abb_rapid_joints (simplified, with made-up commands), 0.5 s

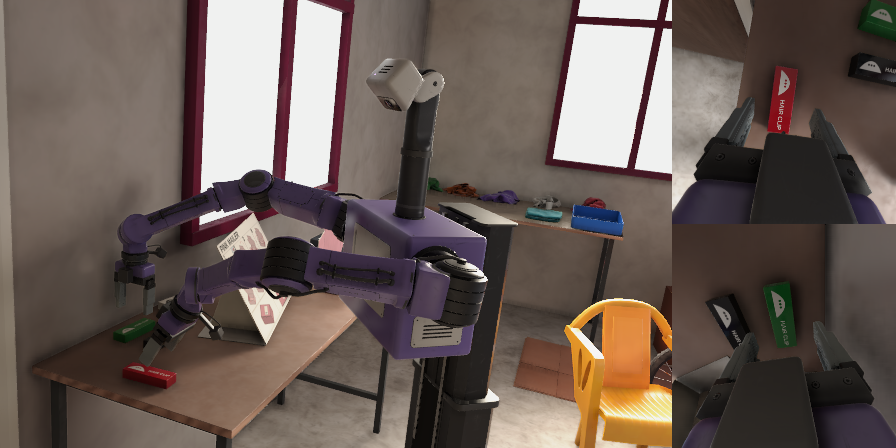R joints 106 49 40 57 -37 -77 -31, 581 -499 81, 0 0 -100, 75 -66 0, 80. L joints 97 -19 58 61 -78 -48 62, 533 -222 79, 39 -31 -87, -62 -78 0, 80. Torso joints 725. Base. Camera 618 1131 731, -33 -91 -23, -94 32 9
T_ROB_R: MoveAbsJ [105.7,49.2,40.0,57.1,-36.6,-77.4,-30.7], v10, fine, tool0;
T_ROB_R: g_MoveTo 80.4;
T_ROB_L: MoveAbsJ [96.7,-19.4,57.6,60.8,-78.2,-48.0,62.2], v10, fine, tool0;
T_ROB_L: g_MoveTo 80.4;
Set_torso [725.3];
Set_base [0.0,0.0,0.0];

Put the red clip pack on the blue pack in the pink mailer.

T_ROB_R: MoveAbsJ [97.4,46.7,40.6,52.9,-36.3,-70.6,-33.0], v150, fine, tool0;
T_ROB_R: g_MoveTo 72.9;
T_ROB_L: MoveAbsJ [84.6,-22.4,57.5,50.2,-93.4,-43.4,65.0], v100, fine, tool0;
T_ROB_L: g_MoveTo 73.4;
Set_base [-0.3,0.0,0.0];
